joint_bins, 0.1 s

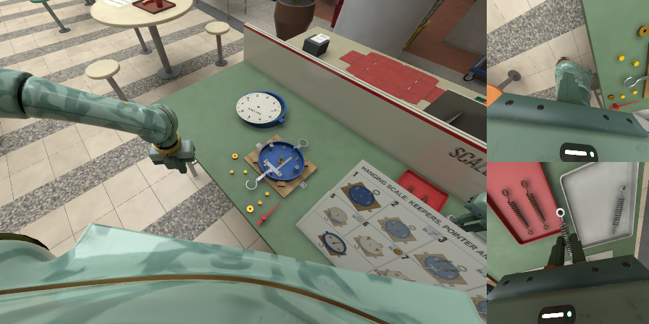R joints 48 87 -76 87 108 -67 64, 326 -585 105, 1 -1 -100, -72 -70 0, 14. L joints 97 53 -125 120 94 -72 106, 360 250 132, 0 0 -100, 26 -97 0, 0. Torso joints 411. Base. Head 9 58. Camera 110 11 634, 52 9 -85, 16 -99 0

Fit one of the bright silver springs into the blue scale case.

132 120 131 131 124 118 143 0 128 128 128 128 128 128 128 0 128 128 128 128 128 128
